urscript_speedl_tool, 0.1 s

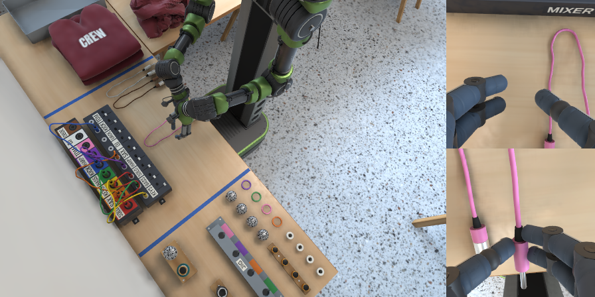R -80 1210 643, 1 100 2, -62 -1 78, 7, tips 0 -13 144, 12 9 146, -12 12 146. L -88 1124 493, -29 92 -25, -59 3 81, 26, tips 0 22 146, 12 -21 146, -12 -21 147. Base. Camera 2020, 9 93 35, 100 -9 0

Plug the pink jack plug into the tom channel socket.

speedl(in_tool([0.116, 0.156, -0.081, 0.03, 0.52, 0.01]), a=5) # right
rq_move(255) # right
set_thumb([0.000, 0.000, 0.000]) # right
set_index([0.000, 0.000, 0.000]) # right
set_middle([0.000, 0.000, 0.000]) # right
speedl(in_tool([-0.141, 0.087, 0.082, -0.01, -0.56, -0.01]), a=5) # left
rq_move(202) # left
set_thumb([0.000, 0.000, 0.000]) # left
set_index([0.000, 0.000, 0.000]) # left
set_middle([0.000, 0.000, 0.000]) # left
set_base([0.000, 0.000, 0.00])
